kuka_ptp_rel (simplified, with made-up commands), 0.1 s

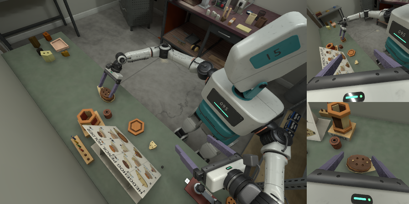R joints 63 74 -60 68 -80 54 -28, 599 -558 944, 63 16 -76, 24 -97 0, 111. L joints 89 33 -36 83 120 -101 143, 434 79 1266, -11 -79 -60, -97 21 -10, 128. Torso joints 353. Base. Camera 678 119 1789, -33 -43 -84, -86 51 7

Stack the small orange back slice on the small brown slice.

R: PTP_REL {A1 1.19, A2 -0.61, A3 -0.26, A4 3.44, A5 -3.15, A6 0.44, A7 5.10}
R: GRIP(78.2)
L: PTP_REL {A1 0.02, A2 0.02, A3 0.02, A4 0.11, A5 0.02, A6 0.03, A7 0.08}
